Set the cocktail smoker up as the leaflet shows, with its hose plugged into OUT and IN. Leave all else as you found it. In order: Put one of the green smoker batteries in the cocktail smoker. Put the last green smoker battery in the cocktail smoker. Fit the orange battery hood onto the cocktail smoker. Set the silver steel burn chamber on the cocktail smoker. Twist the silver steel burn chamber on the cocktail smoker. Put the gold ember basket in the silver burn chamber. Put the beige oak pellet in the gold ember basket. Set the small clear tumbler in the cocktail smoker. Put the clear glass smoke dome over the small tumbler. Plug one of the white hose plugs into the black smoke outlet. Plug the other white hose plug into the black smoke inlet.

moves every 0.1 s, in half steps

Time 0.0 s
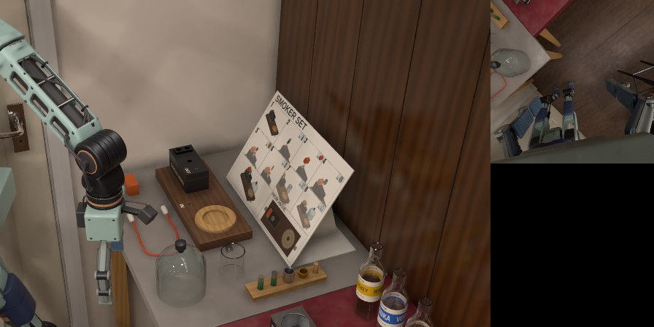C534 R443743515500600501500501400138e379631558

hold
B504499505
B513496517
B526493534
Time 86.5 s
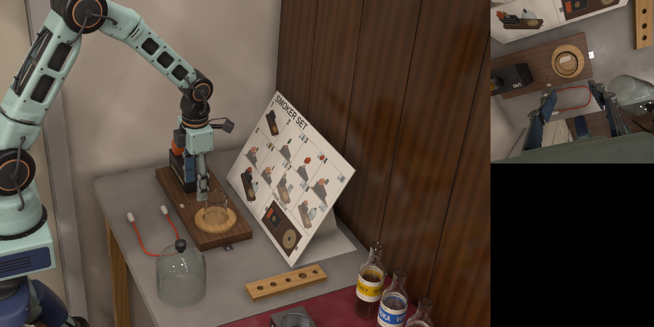C534 R474772629500600500540500408076e419640597

B443498500
B447498500
B454498499
B466498499
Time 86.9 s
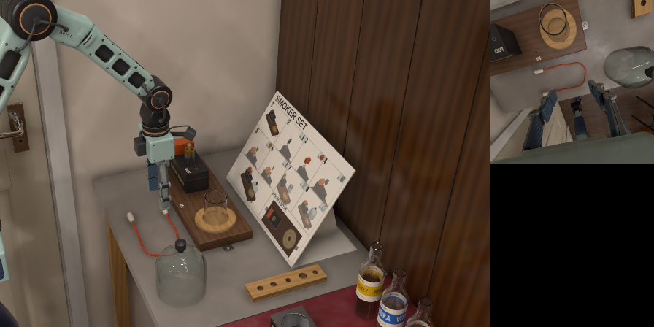C534 R453771619500600500540500408076e397640587

B481499500
hold
hold
hold
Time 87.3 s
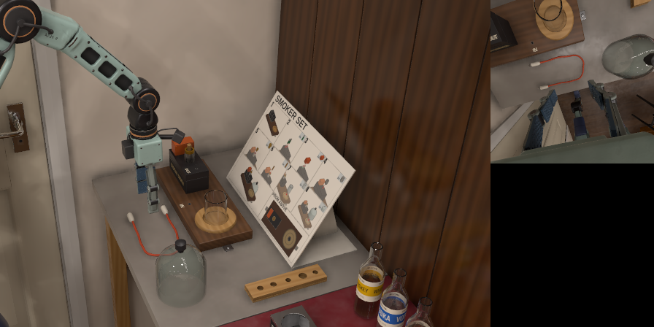C534 R448772617500600500540500408076e393640585

hold
hold
hold
R514482477500500500472
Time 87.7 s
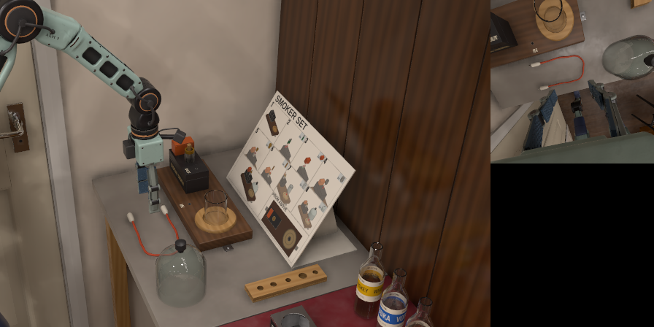C534 R449772617500600500540500408076e393640585

R530466450
R543464430
R549474422
R552478419
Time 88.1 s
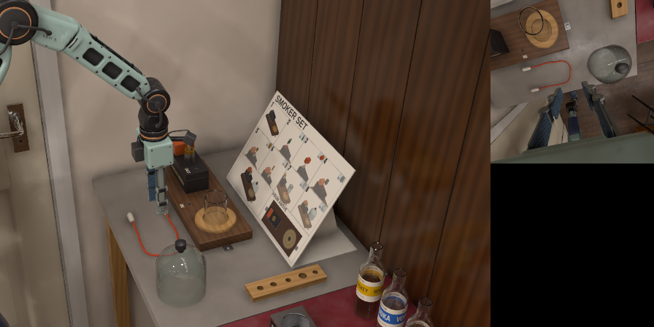C534 R457765603500600501540501408048e394638578

R550482418
R553488415498502501500
R552498419
R540516435
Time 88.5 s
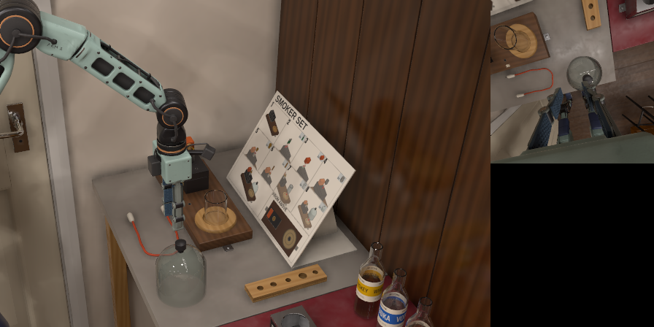C534 R466762587499600500539501408048e399639571

R528530453
R514524477
R505508495
hold
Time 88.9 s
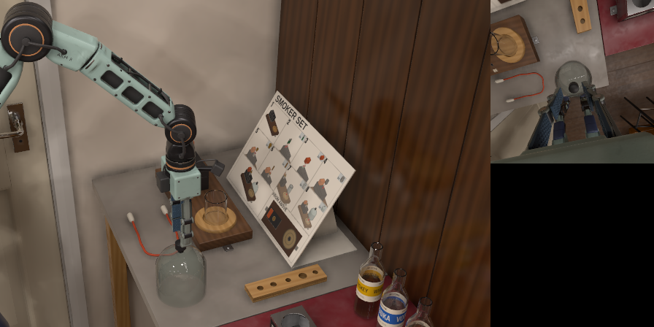C534 R472767578499600500539501408048e403642569

hold
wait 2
R501500502
hold
R502500501
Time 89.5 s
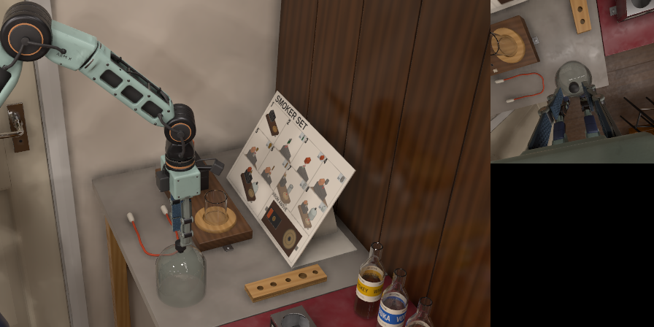C534 R472767578500600500539500408048e403642570

hold
hold
hold
R496510495
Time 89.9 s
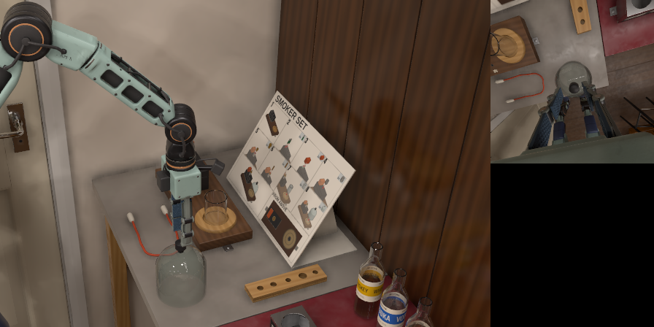C534 R472766579500600500539500408048e403642570

R493520491
R496528495
R500530500499500498500
R500526500
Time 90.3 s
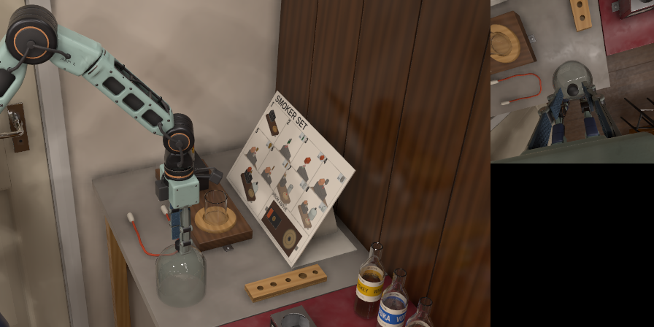C534 R471773578500600500539500408048e405643570

R500516500
R500508500
hold
hold
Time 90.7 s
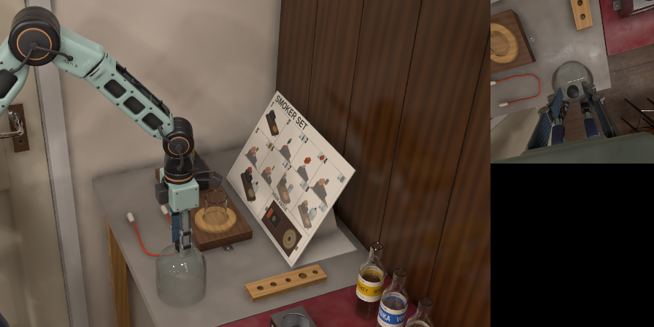C534 R471774578500600500539500408048e406644570

R499498498500500500469
hold
R500500500
hold
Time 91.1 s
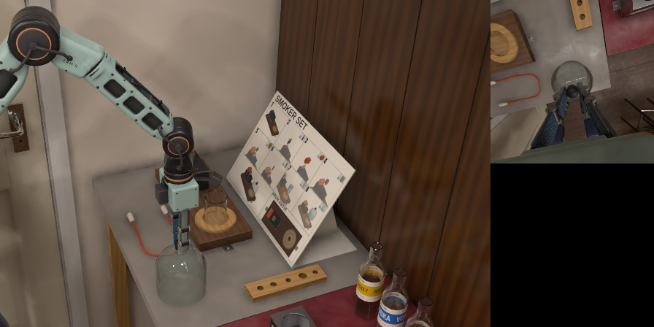C534 R471774577500600500539500408026e406644570

hold
hold
hold
hold
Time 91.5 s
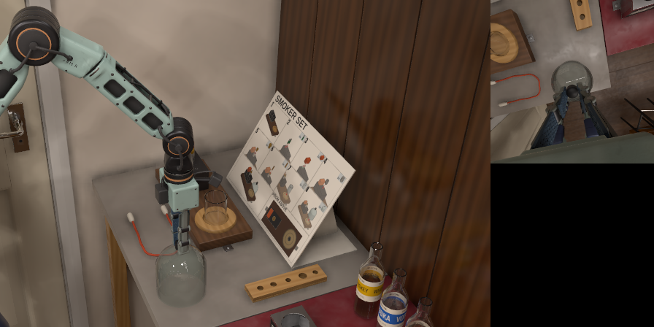C534 R471774577500600500539500408025e406644570

R500498500
R500480500
R501456502
R502430506
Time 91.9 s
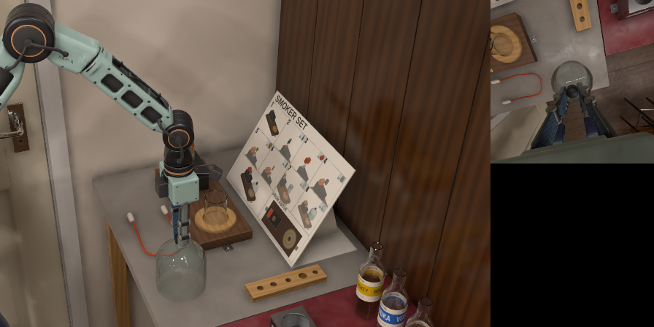C534 R471768578500600500539500408025e404643570

R504414515
R512408536
R518412557
R521424577
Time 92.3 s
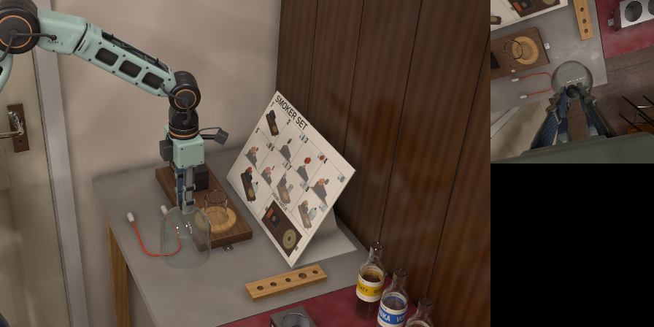C534 R474749587500600500539500408025e398638570

R525438591
R529454598
R530464600
R531474603
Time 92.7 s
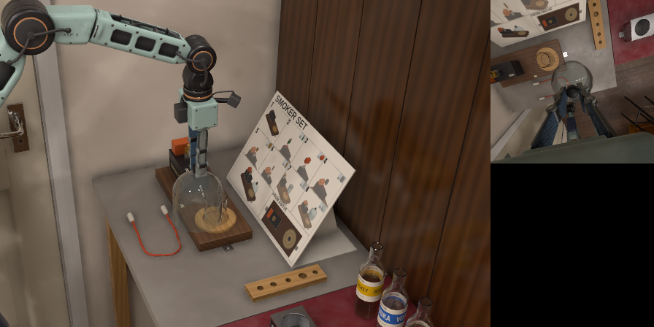C534 R481739608499600499539500408025e401643578

R531486605
R531508603
R530532600
R524562578
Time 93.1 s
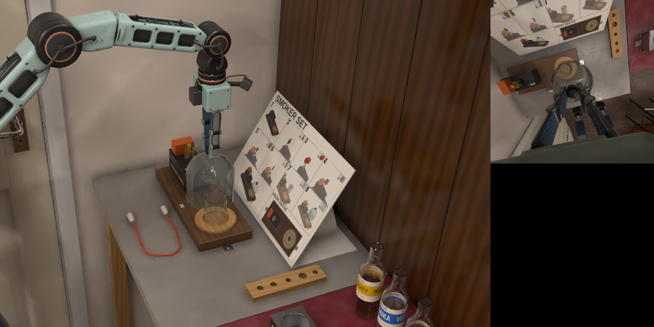C534 R488744630499600499539500408025e410655590

R517584555
R511588530
R504578513
R501546502
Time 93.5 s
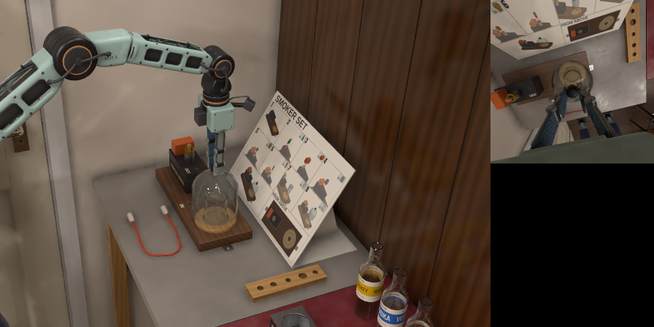C534 R490762636500600500539500408025e415665596

hold
hold
hold
R502504499
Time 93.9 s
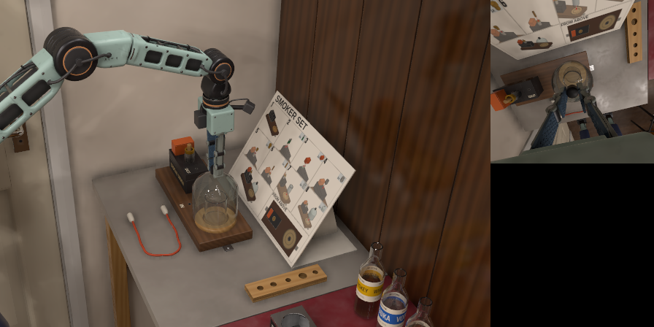C534 R490762636500600500539500408025e416665596

R504508499501500502500
R502512499
R500512500
R498512501
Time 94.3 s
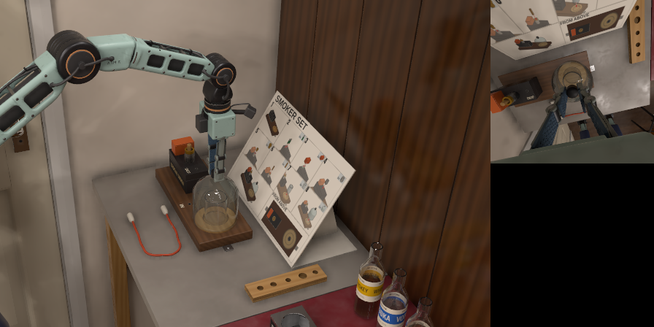C534 R490765636499600500539501408025e417667596

R501512502
hold
R500502500
hold
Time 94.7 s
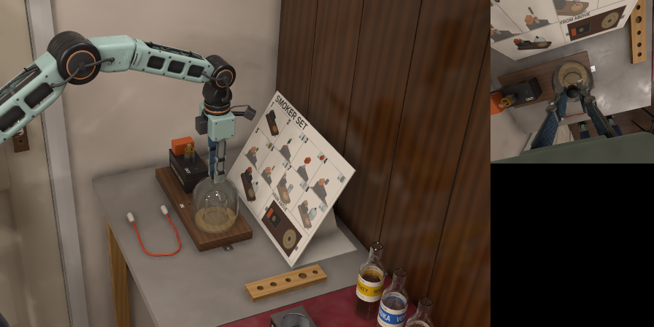C534 R490766636499600500539500408025e417668596

hold
R501502498500500500517
hold
R500502500
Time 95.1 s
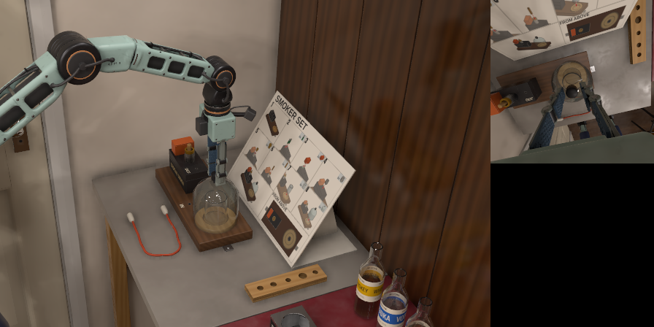C534 R490767636499600500539500408039e417668596

hold
R499486502
R500462500
R498450501505512509500
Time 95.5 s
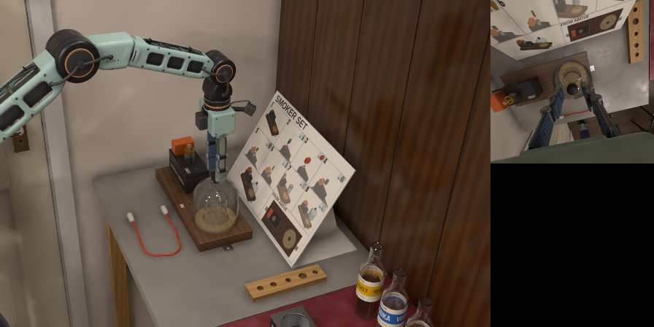C534 R490762636499600501538501408042e417667596

R494456500514534521500
R488472501523550529490
R482482501526556532500
R474494503526554532500
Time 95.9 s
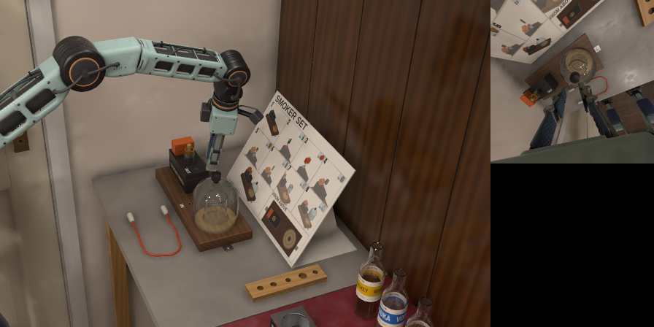C534 R487756637481596521500521402032e421667589

R466504505525554530500
R458516507526556532500
R452526507526556532500
R446538507525554530500
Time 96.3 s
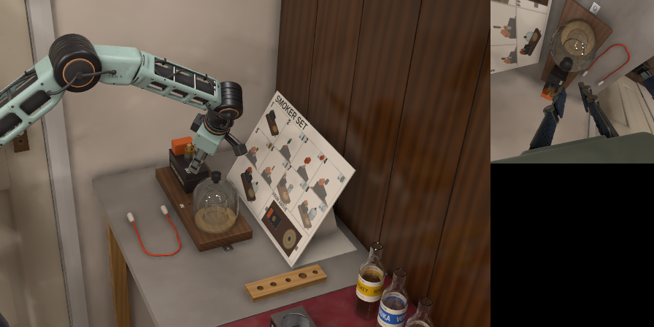C534 R478760638475584548454533418032e421662579

R436548508525552530500e493474460
R430554509525552530500
R428560510525552530500
R434558508526552532500
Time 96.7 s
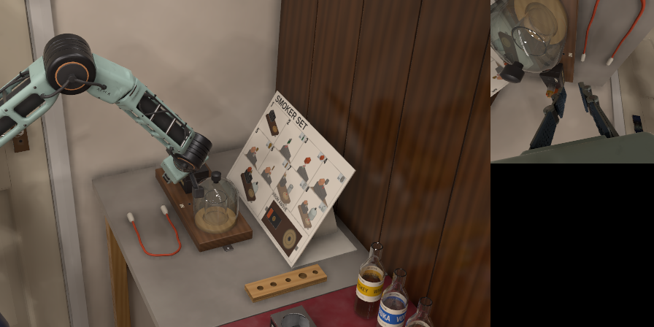C534 R463772641482567572419532450032e421658570

R444550507526554532500
R460538507523554531500
R475524507523550529500
R487514506517538522500
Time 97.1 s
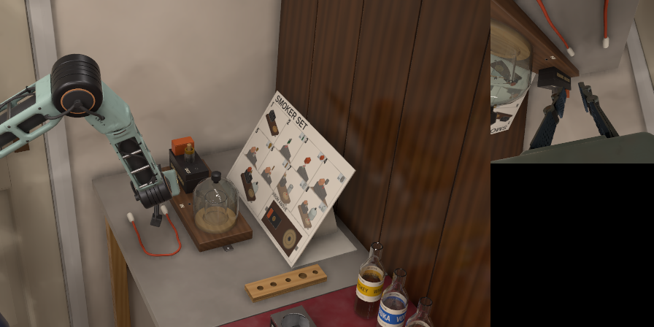C534 R455779642498552585403519486032e426663558

R497506503507518510500
hold
hold
hold
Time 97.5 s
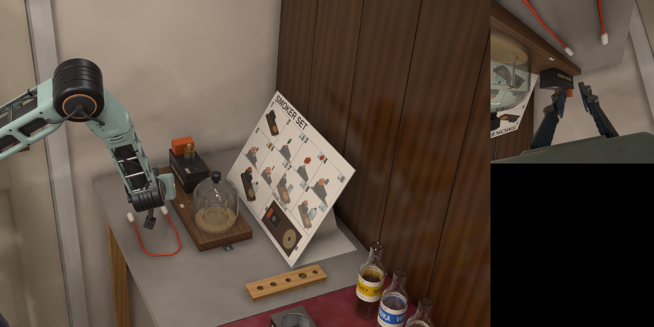C534 R454779642502550587401514494032e427664556

R500504500
R500516500e499516504
R500532500e499532504
R500544500e502544501
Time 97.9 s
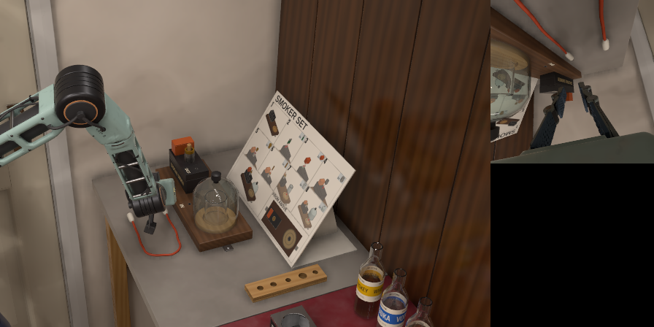C534 R454785642502550587401514494032e427668556

R500550500e506550500
R500544500e502546501
R500538500e498540501
R500540500e500542500
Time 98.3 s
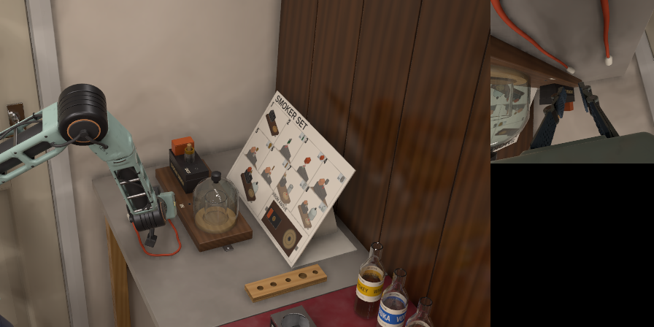C534 R454795642502550587401514494032e428678556

R500540500e500540500
R500534500e498536501
R500522500e494526500
R500508500e494512500
